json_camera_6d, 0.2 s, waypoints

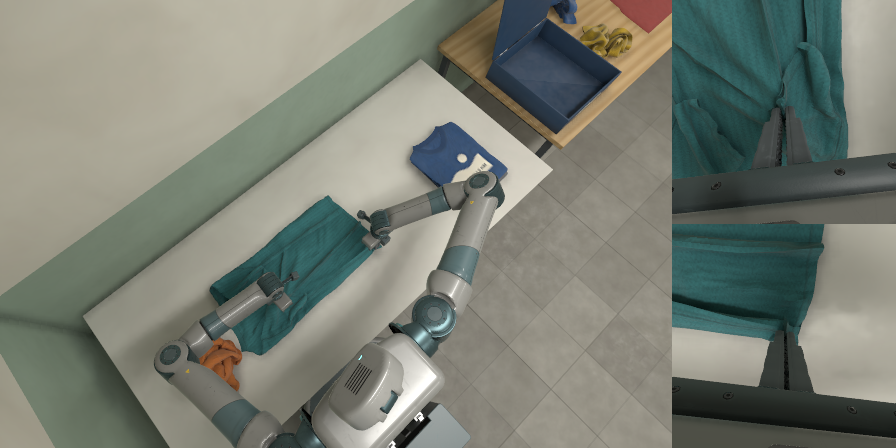R 156 84 1653, 1 35 94, 74 -63 23, 2. L -205 284 1566, 1 34 94, 67 69 -26, 6. Base. Camera 2425, -1 -35 -94
{"right": {"position": [0.156, 0.084, 1.653], "rotation": [-0.673, -0.692, 0.262, 0.740, -0.633, 0.229], "gripper": 0.002}, "left": {"position": [-0.205, 0.284, 1.566], "rotation": [0.739, -0.635, 0.226, 0.674, 0.692, -0.260], "gripper": 0.006}, "base": [0.000, 0.000, 0.000]}

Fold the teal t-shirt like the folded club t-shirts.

{"right": {"position": [0.155, 0.082, 1.652], "rotation": [-0.673, -0.692, 0.261, 0.740, -0.633, 0.229], "gripper": 0.000}, "left": {"position": [-0.206, 0.283, 1.565], "rotation": [0.739, -0.635, 0.227, 0.674, 0.691, -0.261], "gripper": 0.006}, "base": [0.000, 0.000, 0.000]}
